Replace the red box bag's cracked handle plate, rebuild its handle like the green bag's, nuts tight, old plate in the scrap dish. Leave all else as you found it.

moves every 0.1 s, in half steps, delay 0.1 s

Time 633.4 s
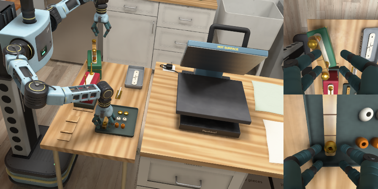C537 R477762525500600500599500489034t518475631i519525631m481524631r481476631e410691490 L458704662500600500599500487035t518526631i519475631m481475631r481525631e418673723

Rt500505500i500494500m500495500r500505500
hold
Rt500505500i500494500m500495500r500505500
Rt500505500i500494500m500495500r500505500
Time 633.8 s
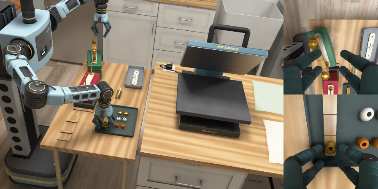C537 R477762525500600500599500489025t518479631i519521631m481521631r481479631e410691490 L458704662500600500599500487035t518526631i519475631m481475631r481525631e418673723

Rt500502499i500496499m500497499r500503499
Rt500505498i500492497m500492497r500508497
Rt500505498i500491497
Rt500506498m500494498r500506498
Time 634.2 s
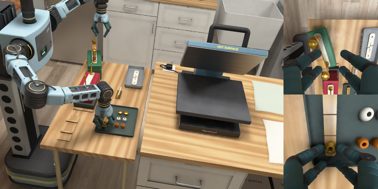C537 R477762525500600500599500489020t518481631i519518631m481515630r481485630e410691490 L458704662500600500599500487035t518526631i519475631m481475631r481525631e418673723

hold
hold
R498488500
R498474502
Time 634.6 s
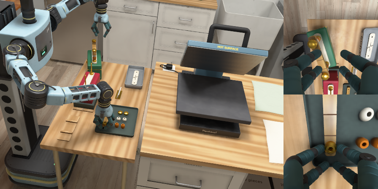C537 R477762525500600500599500489020t518482630i519518631m481511628r481489628e410691490 L458704662500600500599500487035t518526631i519475631m481475631r481525631e418673723

R496448504
R493426507
R480408524
R466400543
